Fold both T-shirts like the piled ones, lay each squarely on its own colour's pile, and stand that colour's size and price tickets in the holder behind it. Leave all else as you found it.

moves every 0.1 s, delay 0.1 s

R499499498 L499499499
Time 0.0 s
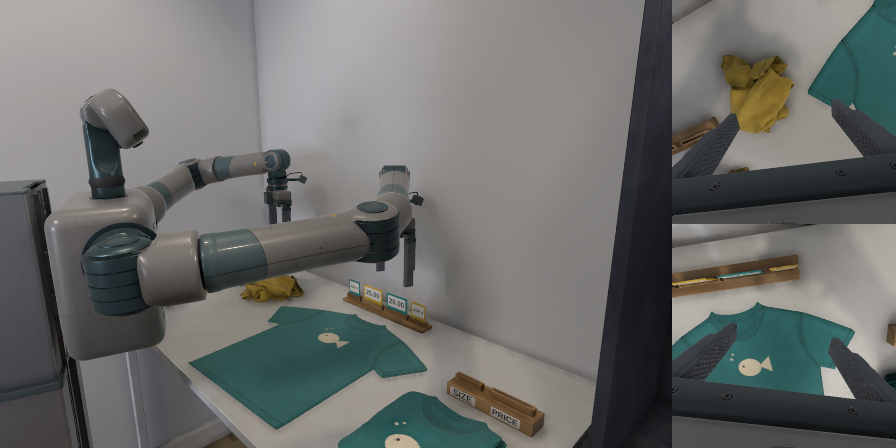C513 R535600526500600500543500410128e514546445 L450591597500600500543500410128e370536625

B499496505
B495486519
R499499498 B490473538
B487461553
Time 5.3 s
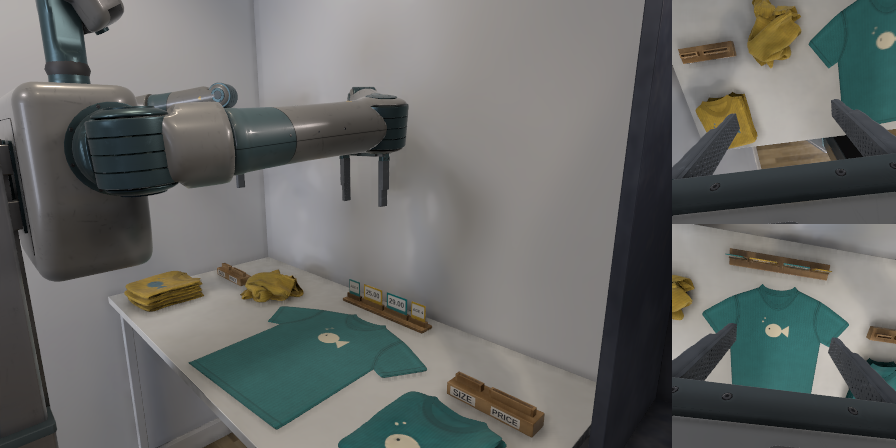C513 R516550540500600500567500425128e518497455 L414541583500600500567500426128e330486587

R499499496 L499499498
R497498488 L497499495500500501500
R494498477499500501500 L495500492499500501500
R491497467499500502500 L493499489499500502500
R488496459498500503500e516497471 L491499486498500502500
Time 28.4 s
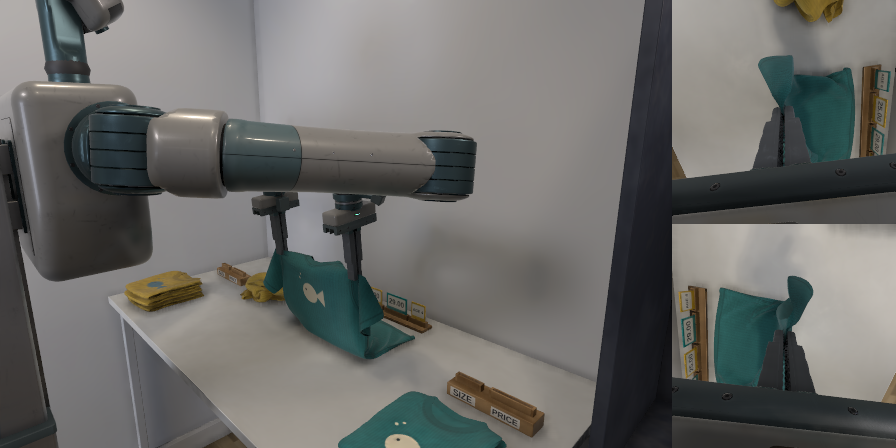C513 R506589491508599507426511433003e536515409 L456589547508599507574490567004e381502586

R477527481502500497500e499515493 L477527481502500497500
R477527481502500497500e499517492 L477527482502500497500
R478526481502500497500e498519493 L478526482503500497500
R478527481502500498500e497521493 L478526482
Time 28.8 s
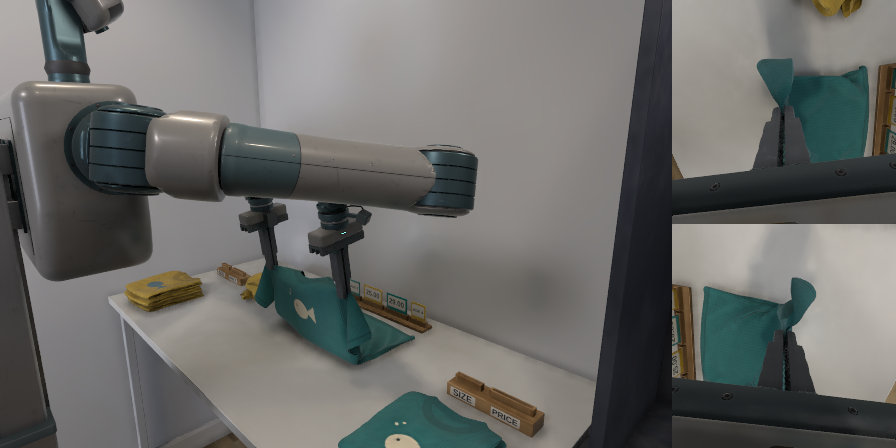C513 R500598485511599510427515434003e536520406 L449598541511599509573486566004e379508587

R478526482502500498500e497521494 L478526482502500498500
R478526482502500498500e496521495 L479525482502500497500
R479525483503500497500 L479525482502500497500
R479524483 L479524483503500497500
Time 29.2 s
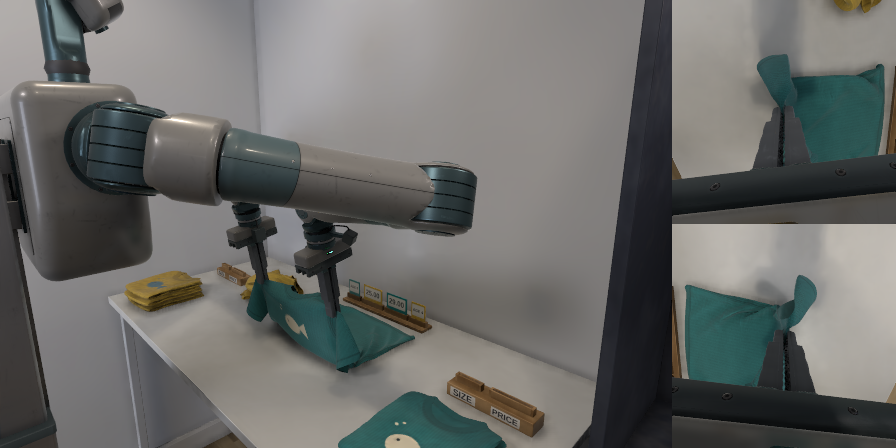C513 R493606480513598512427518434003e534527404 L443606536513598512573482566004e379515586

R480524484503500497500 L479524483503500497500
R480523484503500497500 L480523484503500497500
R481523484503500497500 L481523484503500497500
R481522485502500497500 L482522485502500497500
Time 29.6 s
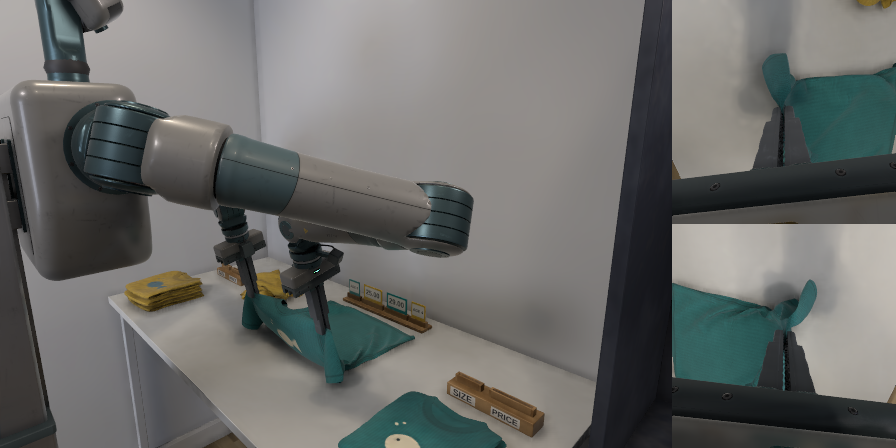C513 R487614474516598515428522435003e533535403 L437614530516598515572478565004e378524585

R482521485502500496500 L482522485502500497500e500525494
R483520485502500496500 L483521486503500497500e501523495
R483520486503500497500 L483520486503500497500
R484519486503500497500 L483519486503500497500
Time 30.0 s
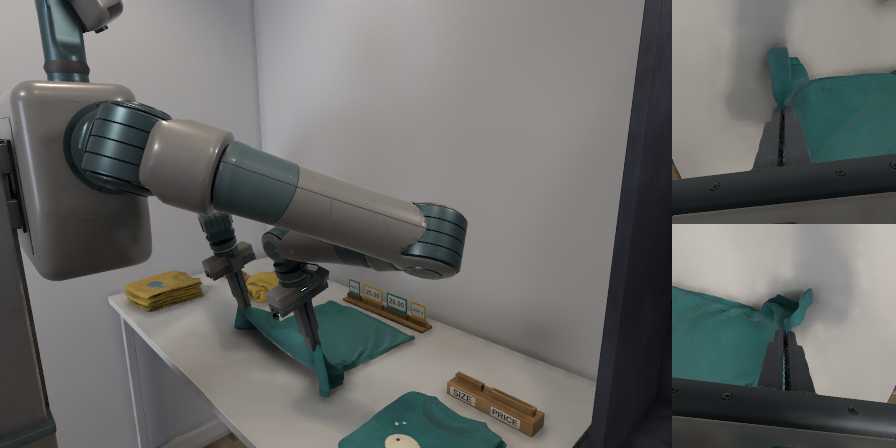C513 R482621470520596518429526435003e530542402 L432621526519597517572474565004e379532583

R485519487503500497500 L484518487502500497500
R485518487502500497500e492519498 L485518487502500497500
R486517488502500497500e493517498 L486517488502500497500
R486516489502500497500 L486516489
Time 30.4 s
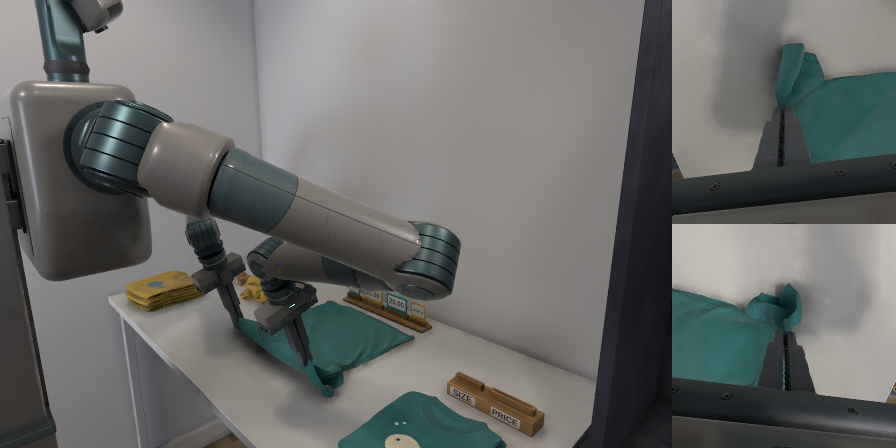C513 R478627466522595521429530436003e528549400 L428627522522595520571470564004e378539581

R487515489502500498500 L486515489502500498500
R488514490502500498500 L488513490502500498500
R491509492 L491510492
hold
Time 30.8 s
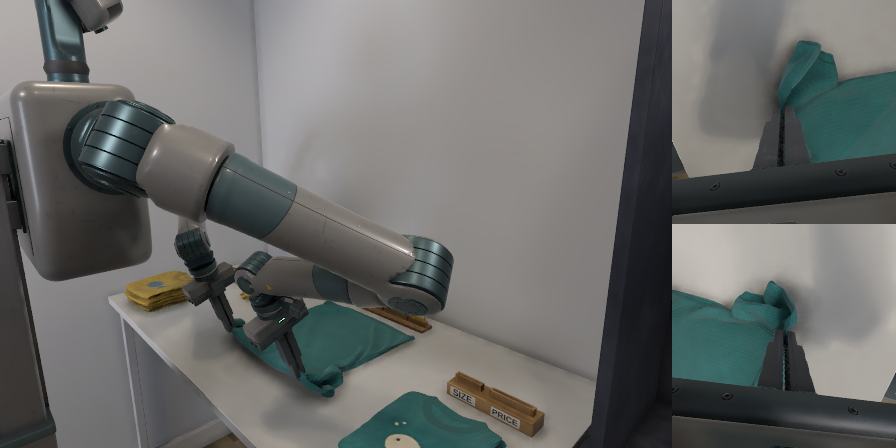C513 R474632462524594523430533437003e525554399 L424632518524595522570467563004e377546579

hold
hold
hold
hold
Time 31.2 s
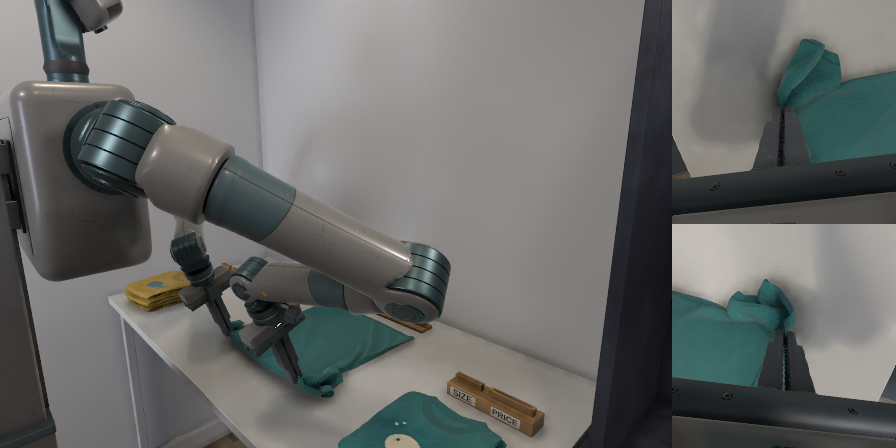C513 R473633462525594523430534437003e525554399 L423633518525594522570467563004e377547578

hold
hold
R500500500 L499499500
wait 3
R497502498 L497502498
R495505496 L495505496
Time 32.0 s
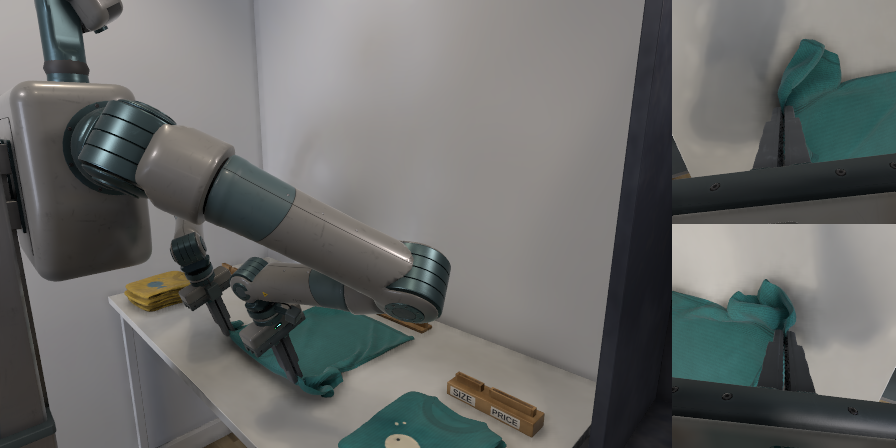C513 R473633462525594523430534437003e525555399 L423633518525594522570467563004e377547578

R493508494 L493508495
R492509494 L492509494
R491510493499500500500 L492510494
R491511493 L492511493
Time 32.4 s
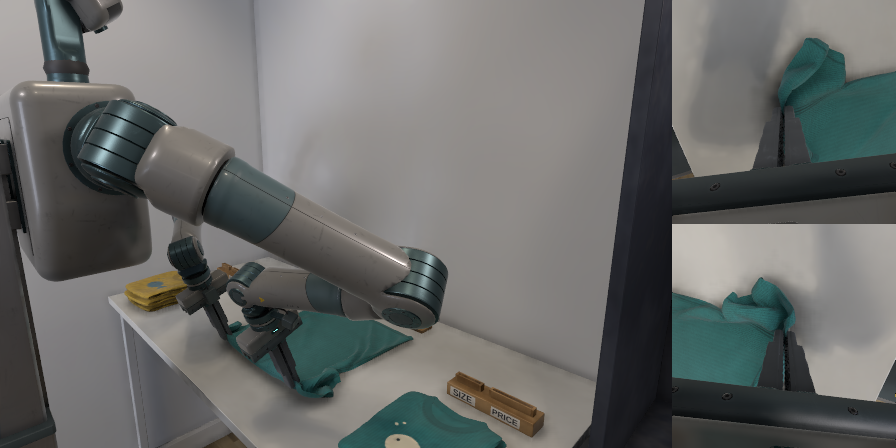C513 R471636460525594523430534437003e523557398 L421636516525594522570467563004e376550577

R492511494 L492511493
R493509494 L492509494e502506496
R495506496 L495506496e503503497
Le503500499
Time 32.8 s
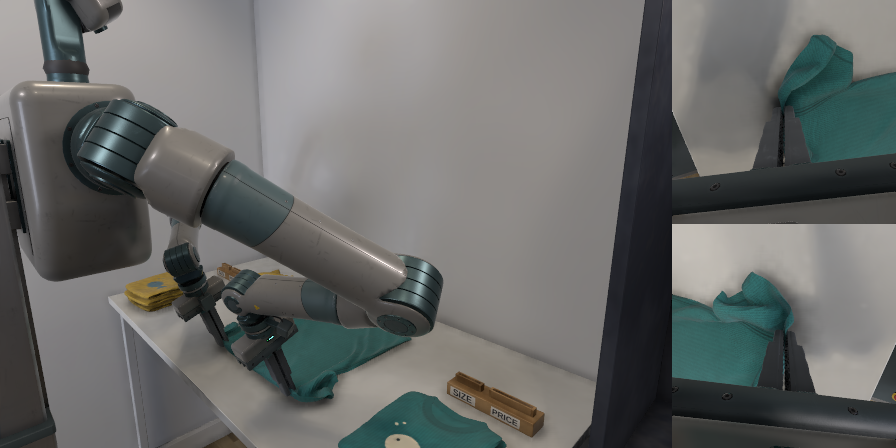C513 R469639458525594522430533437003e522560398 L419639514525594522570467563004e376552576

hold
hold
hold
hold
R496499496498501503516 L495499497499501503516
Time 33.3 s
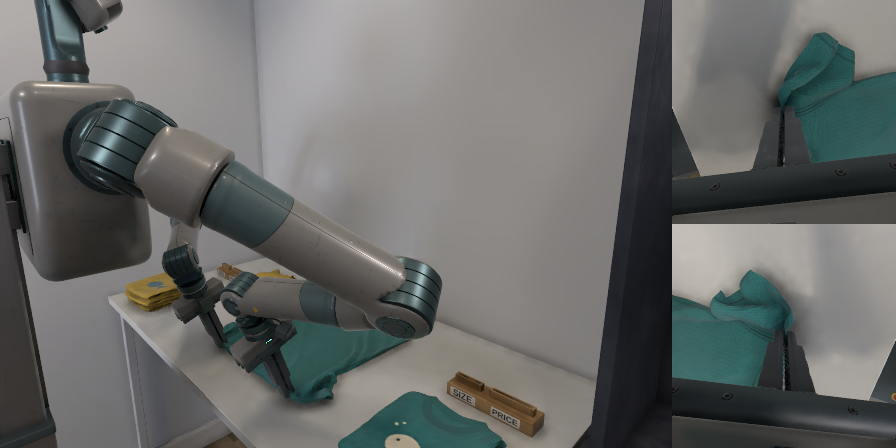C513 R469640458525594522430533437003e522560398 L419640514525594522570467563004e377552576

R493499493496501505519 L492499494497501505519
R490499491495501507500 L490499491495500507500
R488499490494500507500 L489499490494500507500
R487499489494500507500e504493502 L488499490494500507500
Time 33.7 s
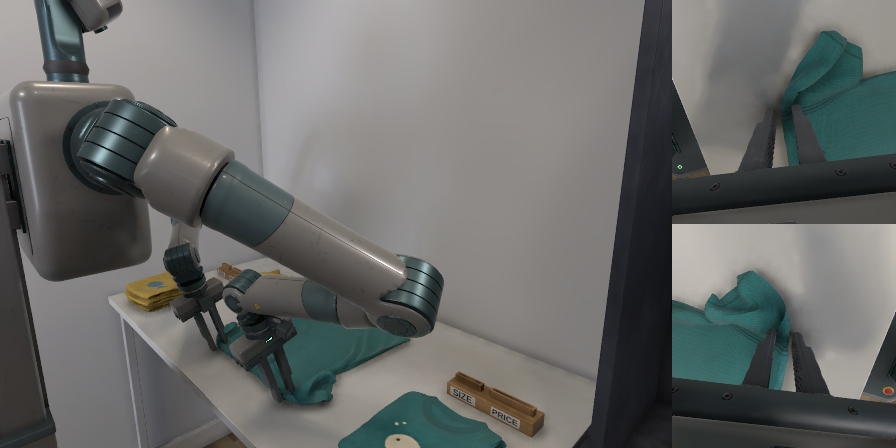C513 R467640456519597517428526436022e522559397 L416640512519597518572474564023e377551576

R487499489494500507500 L487499490494500507500
R486499489494500507500 L487499489494500507500
R487498489494500508503 L486498489494500507503
R487498489494500508500 L487498489494500507500
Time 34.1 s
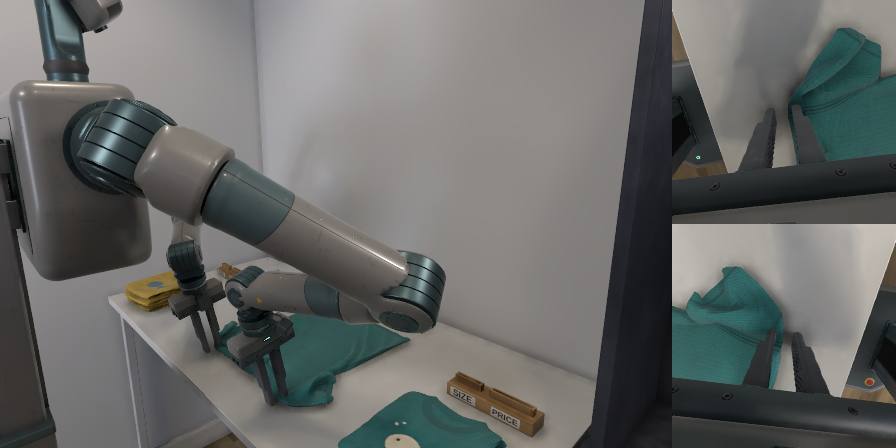C513 R463640452512599511426516434025e523558398 L413640508512599511574484566026e376550577

R487498489494500508500 L487498489494500507500
R488496490494500506500 L488496490494500507500
R490494492495500505500 L490494492495500506500
R492491494496500504500 L492491494496500505500
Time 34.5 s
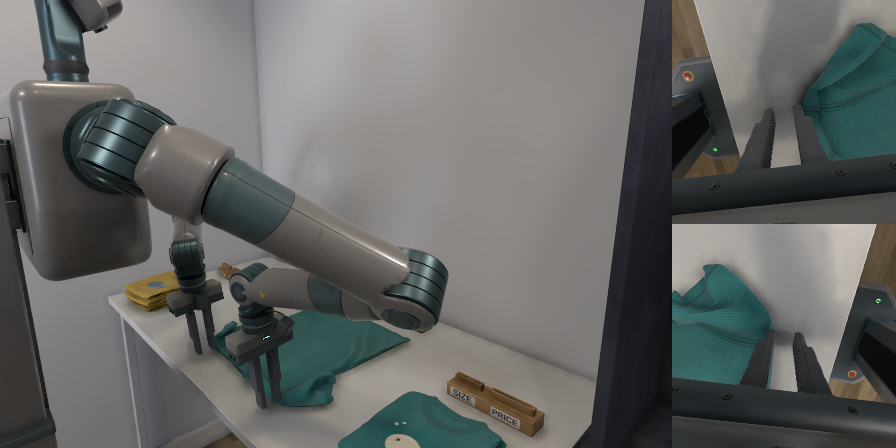C513 R459639449504600504426506434025e524556398 L409638505504600504575494566026e376549578

R494488496497500503503 L494489496497500503503
R496487496498500503500 L496487497498500503500
R496486497 L496486497
R497486497498500502500 L497485497499500502500
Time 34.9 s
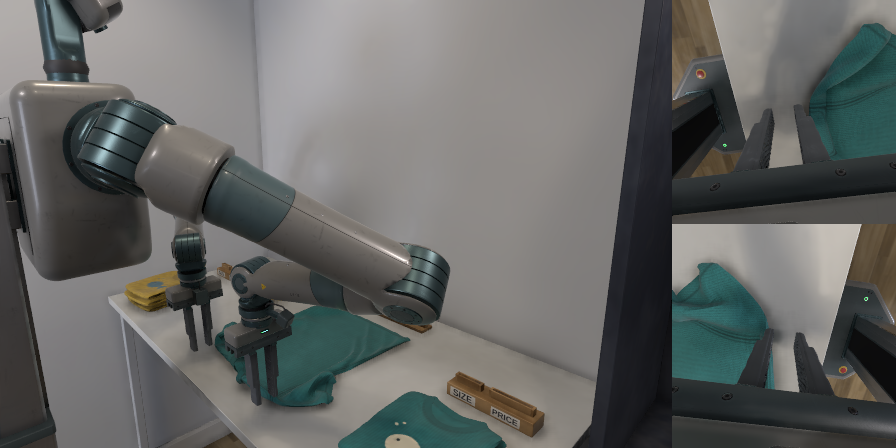C513 R458635448502600501425502433028e525555398 L408635504502600502575498566029e376546579

R497486497498500502500 L496486497498500502500e505488503
R498489498 L498489498e504490503
hold
hold
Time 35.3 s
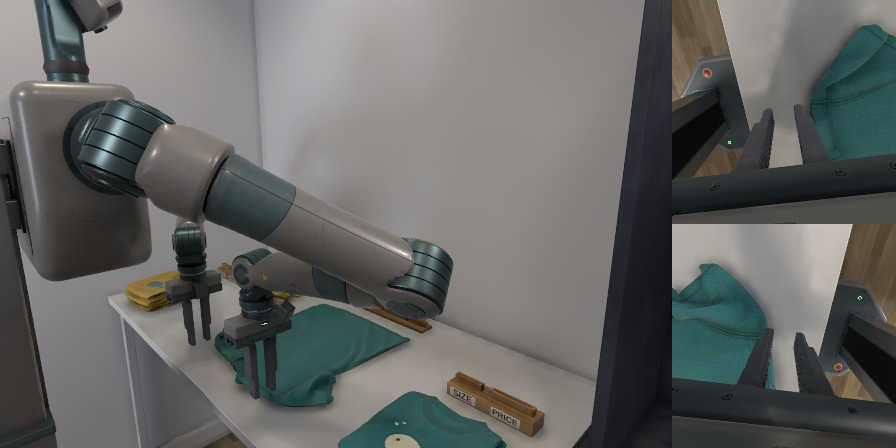C513 R458632448500600500425500433028e526553399 L407632504500600500575500566029e377544580

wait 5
L500500500
hold
hold
hold
R502493502500496500503 L502493502500504500504
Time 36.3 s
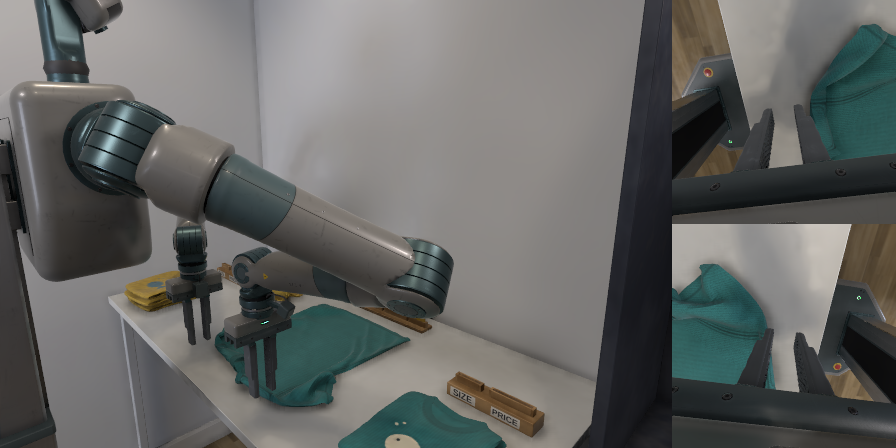C513 R458632448500600499425500433028e526553399 L407632504500600500575500566029e377543580

R505486505500491500506 L506487505500509500506
R509480508500487500500e511476510 L509480507500513500500
R511477510500484500500e512472511 L511477509500516500503
R512475510500483500500e513469511 L512474510501517500500
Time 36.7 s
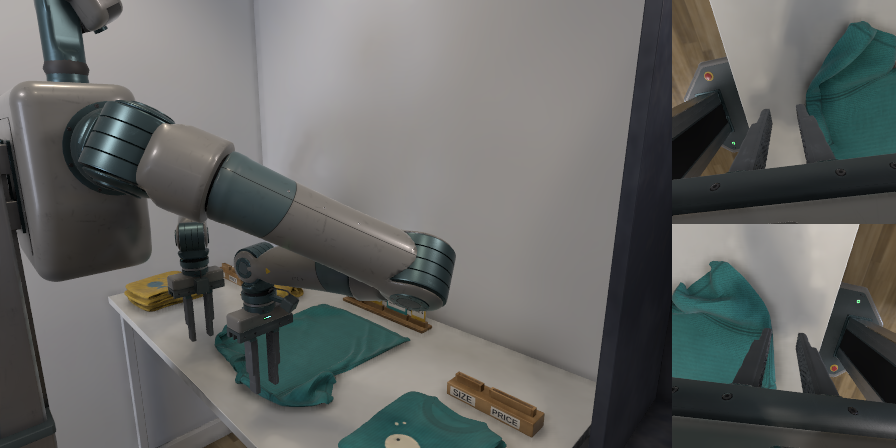C513 R459628449500600500432500427034e528547402 L409628505500600500580500559038e380537581

R513473511500482500506 L512473511501518500503
R513471511500481500500 L513471511500519500500
R514470512501479500503 L514470511500520500503
R515468513500478500500 L515468512500521500500e507457506
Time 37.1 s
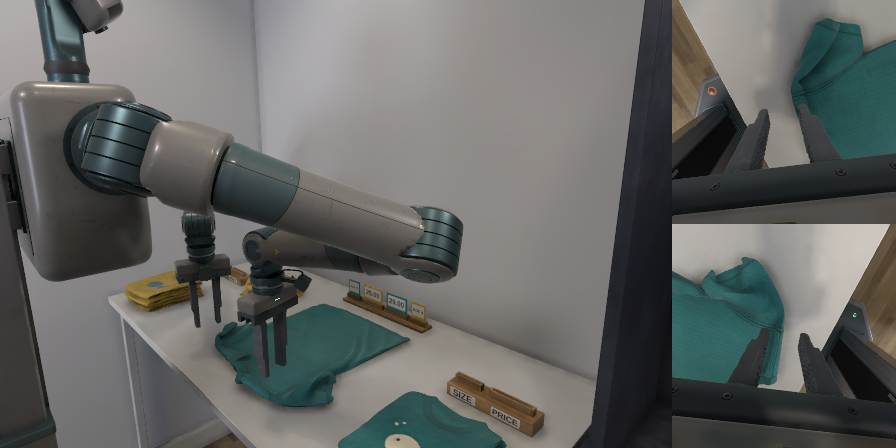C513 R464619453500600500448500415043e532537405 L413620509500600500591500542044e382526584

R515467513500478500500 L515468513500522500500e506455505
R516467513500477500500 L516467513500523500500e505454504
R515467512500477500500 L516467513500523500500e502455504
R515467511500476501500 L515467512499524500500
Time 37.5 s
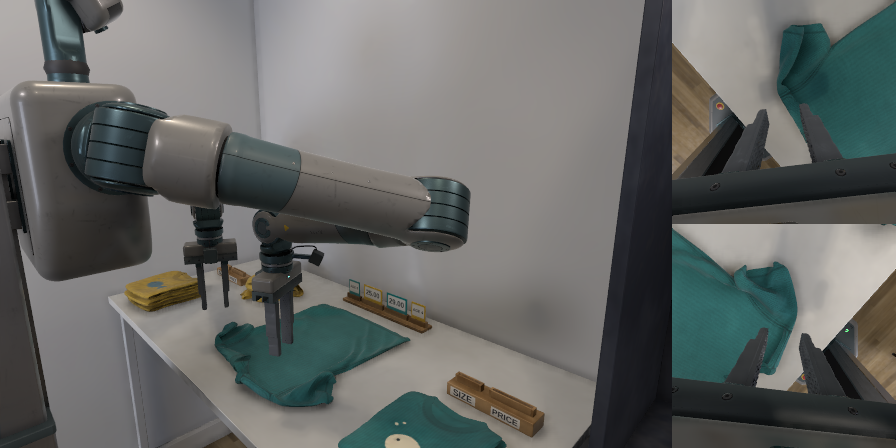C513 R469608458500600500473500404043e534526406 L419608514500600500599500516044e384512585

R514467508500476501503 L514467512499524500503
R513468507500476501500 L514468511499524501500
R512468506500476501500 L514468511499524501500
R512468506500476501500 L514468511499524501500
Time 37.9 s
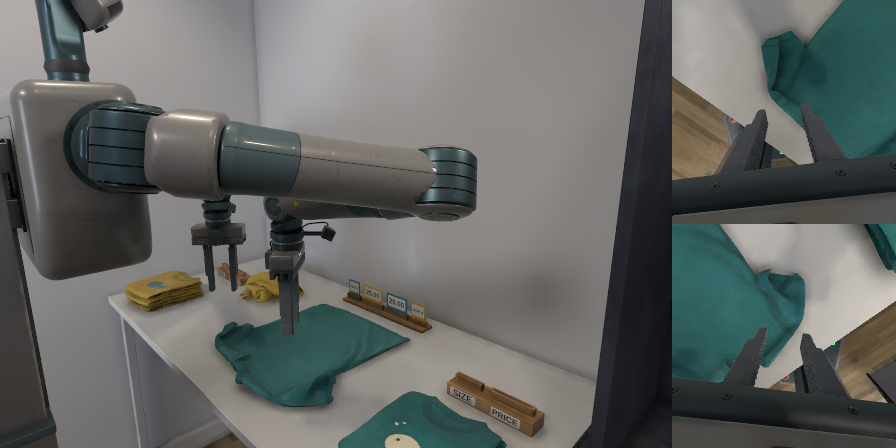C513 R473599461499600500496500400046e536515405 L423600518500600499600500493047e383500586

R512468505500476501500e503467494 L513468511499524500500
R512469505499476501500 L513469511499524500500
R511470504499476501500 L512470511499524500500e494470498
R511471505499477501500 L512471510499523501500
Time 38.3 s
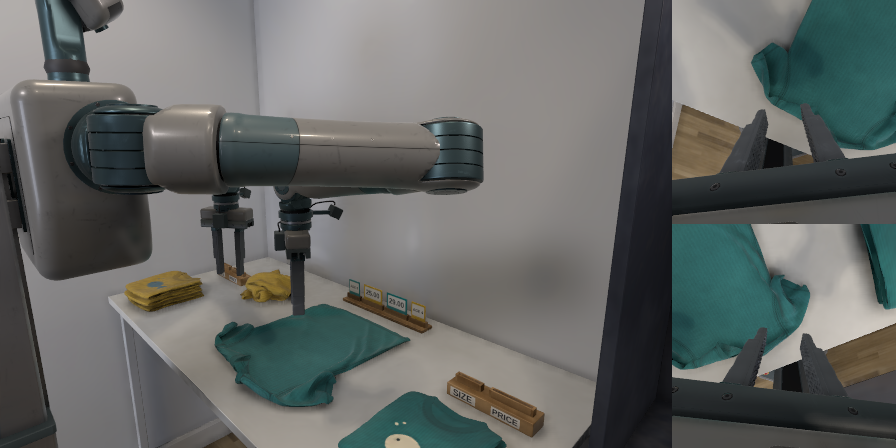C513 R477590463498600499522500402046e537505404 L427590521499600498595500468047e381491586

R511472505500478502500 L512471510499522501500
R511473505500479501500 L512473509499521501500
R510474504500480501500 L511474509499520500500
R509475503500481501500 L510475509499519500500
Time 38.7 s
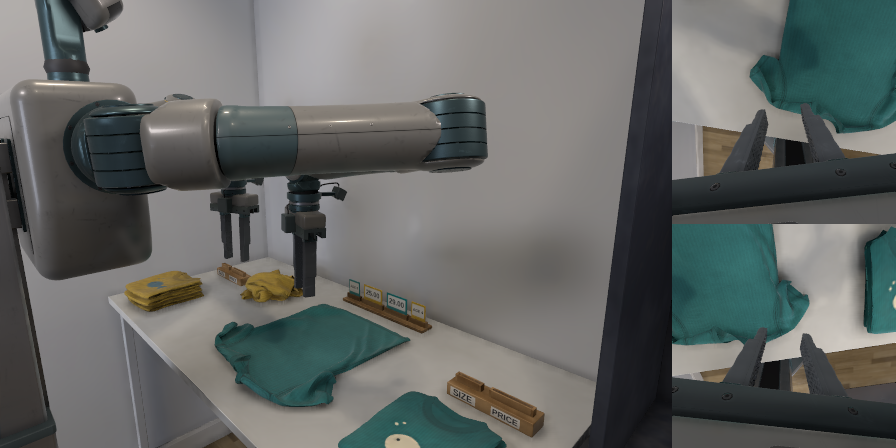C513 R481581464497600498545500411046e537499402 L431581525498600498584501446047e379483585

R509476503500482501500 L509477508499518500500
R508478504500484501500 L509478508499517500500
R507480503499485501500 L508480506499515501500
R505486502 L505486504499510501500
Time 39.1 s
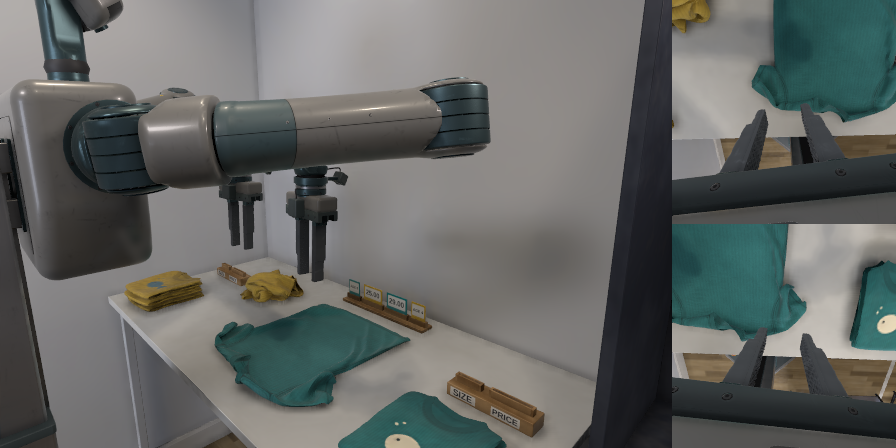C513 R484574466496600497561500421046e537495400 L434574528497600497572500431047e377480585

R503492501500494500500 L502492502500506500500
hold
L499498500
L499499499500500500500
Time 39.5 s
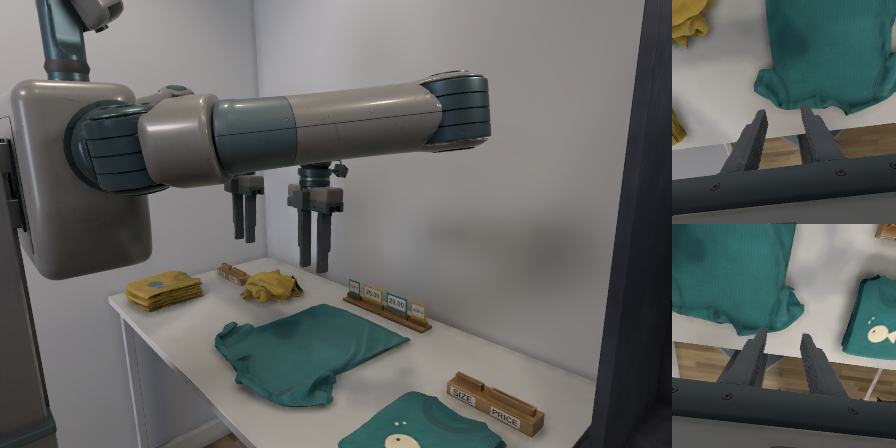C513 R485572466496600497567500425046e537494400 L435572529497600497567500426047e377479585

hold
hold
R499503498500501500500 L500506498
R500508496500502500500 L500513496e507506499
R501515494500504499500e501508497 L500523493e513512498
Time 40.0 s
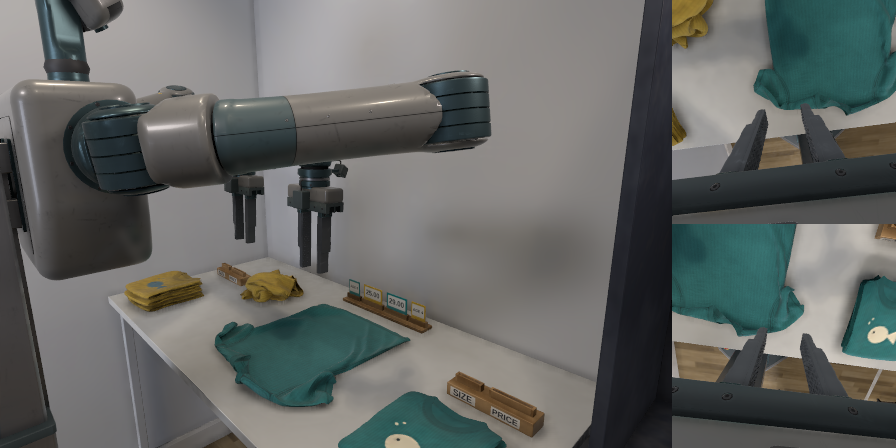C513 R485572466496600497566500425046e537494400 L436573528496600496567500426047e378480584

R502521492500506499500e501511494 L501531490501500499500
R503527490500507499500 L501541487
R503533488501508499500 L502549486
R504537487501510498500 L502557484501500499500
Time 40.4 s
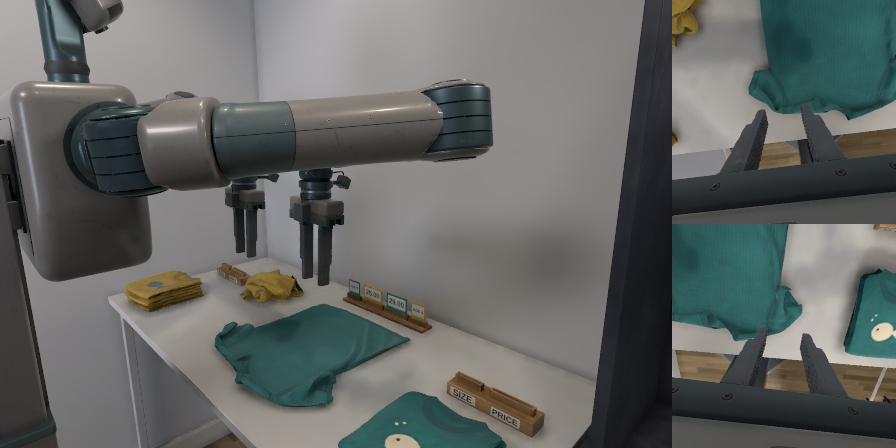C513 R486580463496600497561500421046e537498398 L436585525497600497567500426047e384487584

R504541485501511498500 L503562482501500498500e530543493
R505543484501511498500 L503566480
R505545484501511498500 L503568480501500498500
R505546483501511498500 L503569480501500498500
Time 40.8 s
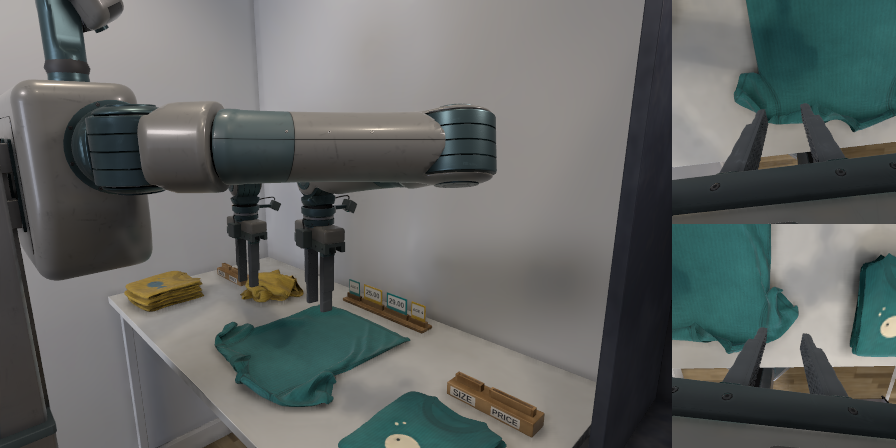C513 R488594459498600498551500414046e537507393 L438605520498600498567500426047e393501582

R504545484501511498500 L503567480501500498500
R504542485501511498500 L502564481501500498500
R504538486501511498500e497523488 L502559483e517549483
R502532489500510499500 L499553487e512542486
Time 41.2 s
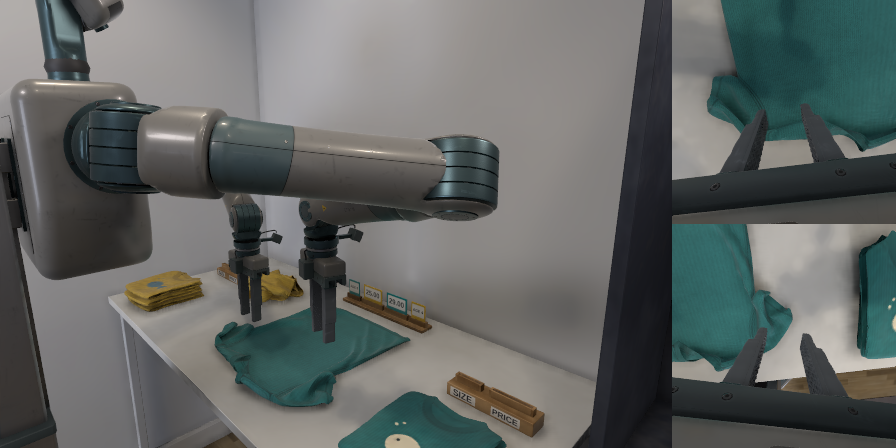C513 R490608454500600499540500408046e536517388 L439626514499600499567500426047e400518577

R501526492500510499500 L497546491
R499520495500509500500 L495537494
R499514496500507500500 L495528496
R498508498 L496517498
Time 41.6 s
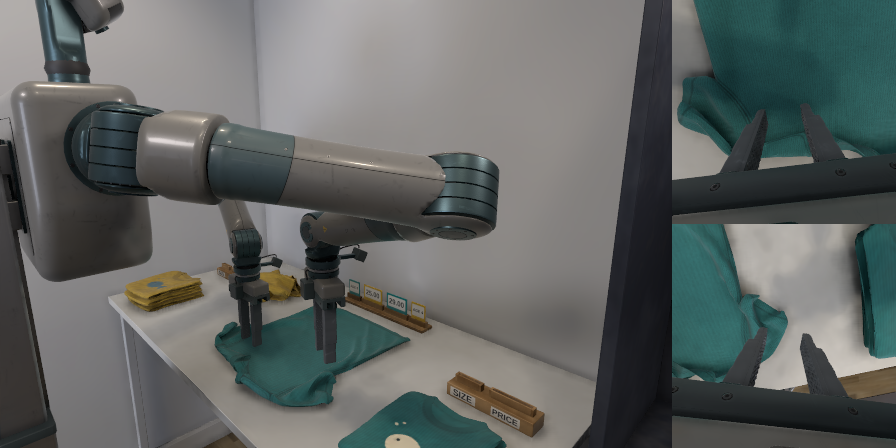C513 R491615452500600499531499405046e536521386 L439639511499600500567500426047e402528574

hold
hold
hold
hold
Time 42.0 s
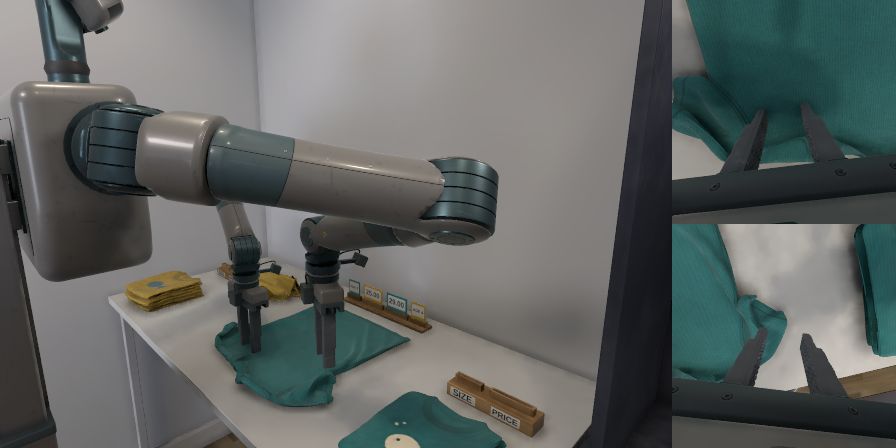C513 R490616452500600499529499404046e536522386 L438641511500600500567500426047e402530574

hold
R499499500
hold
R499499501
L498499500
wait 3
L495499496
L491499493
L487500490
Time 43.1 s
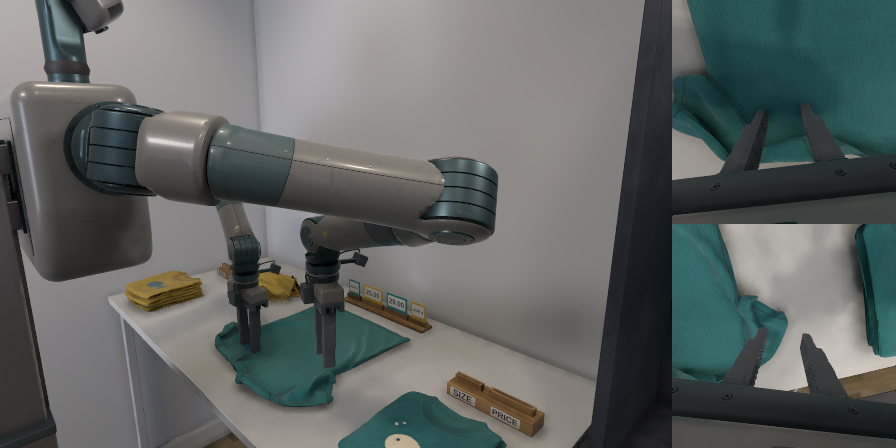C513 R490616452500600499529499404046e536522386 L438641511500600500567500426047e401531574

L485500489
L484500488
L484499487
L484499487
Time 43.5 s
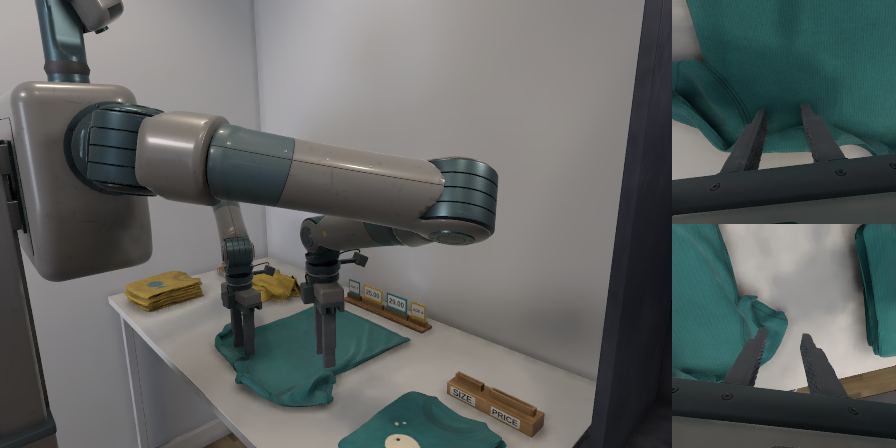C513 R490616452500600499529499404046e536522386 L433641507500600500567500426047e401533574

L483499486501500499500
L483500486
L482500485500500499497
L482500486500500500500
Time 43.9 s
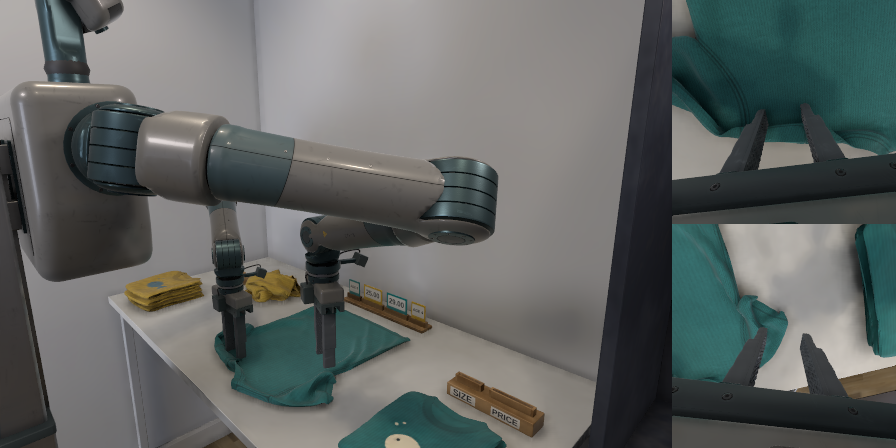C513 R490616452500600499529499404046e536522386 L429641503500600500567500426047e401536573

L481500485e502508496
L481499486
L481499485
L481499485
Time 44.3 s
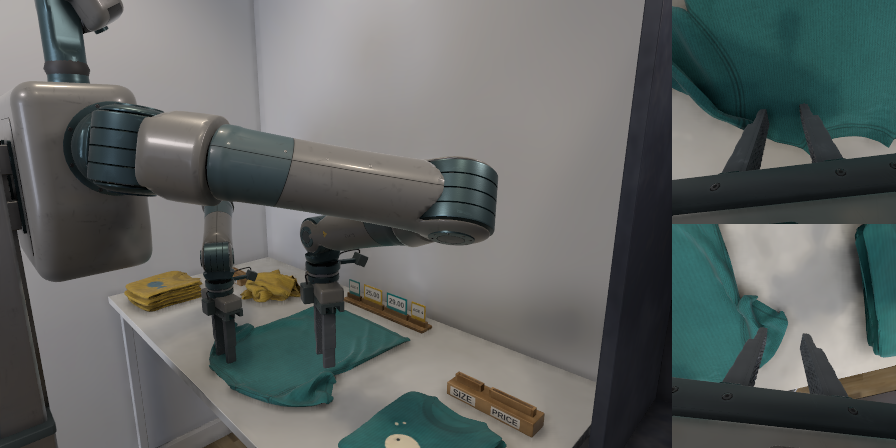C513 R490616452500600499529499404046e536522386 L424641498500600500567500426044e401539571

L481499485500500500503
L481499485
L481499485
L482498485500500500497
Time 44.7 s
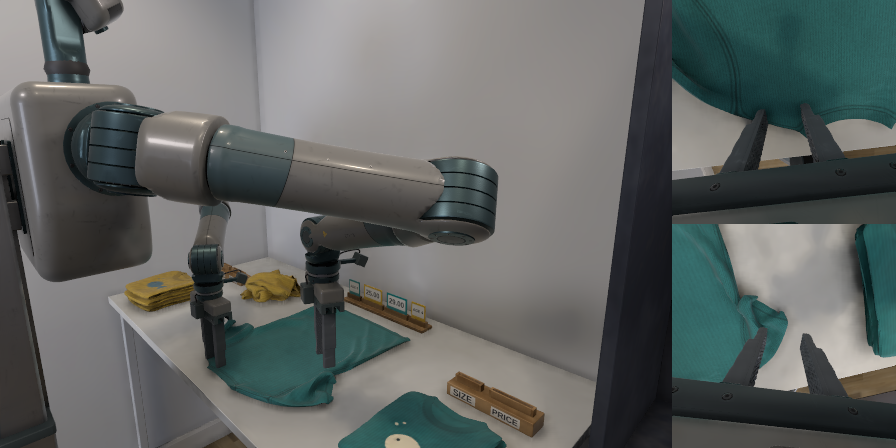C513 R490616452500600499529499404046e536522386 L418641493500600500567500426047e401543569

L482497486
L484493487
L485490490
L489485493
